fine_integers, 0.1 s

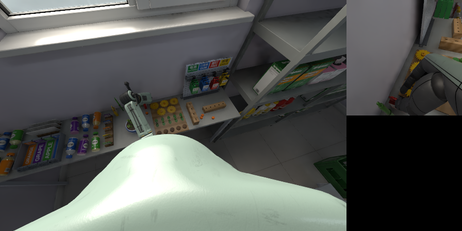R 690 144 963, 49 33 -81, 21 -94 -26, 4, tips 20 40 149, 21 73 150, 8 53 90, -14 48 80. Base. Camera 96 -9 1679, 50 -7 -87, -14 -99 0
68973,14431,96262,-27185,-1913,-7751,350,1972,4008,14910,2107,7275,15009,801,5261,8977,-1355,4815,7974,0,0,0

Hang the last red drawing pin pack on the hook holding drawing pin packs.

68880,14445,94250,-27208,-1833,-7753,339,1977,3987,14914,2145,7327,14989,848,5254,8928,-1333,4834,7936,1,0,-1
